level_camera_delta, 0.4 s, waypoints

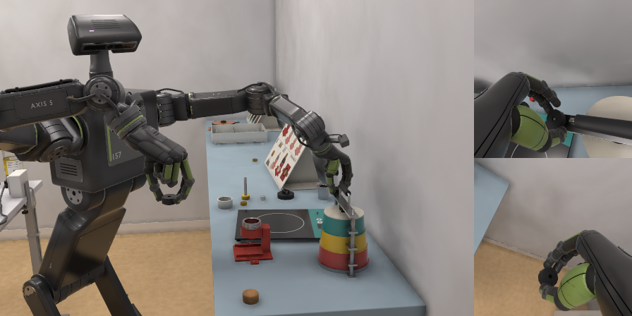R -137 315 920, 1 100 -1, 98 -1 -19, 21, tips 15 27 124, 24 63 126, 6 64 126, -11 43 56, -22 42 51. L 278 470 1397, 0 100 1, -77 1 -64, 28, tips 15 -25 125, 24 -70 125, 6 -67 126, -10 -40 66, -21 -39 59. Base. Camera 664, -1 26 97, 100 3 0

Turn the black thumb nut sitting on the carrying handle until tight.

R499499502500500500485t502521493i498489497m500490496r501499500l500500500 L497501502500594501477t504464485i498519495m499518492r500500495l500500497 B500500500
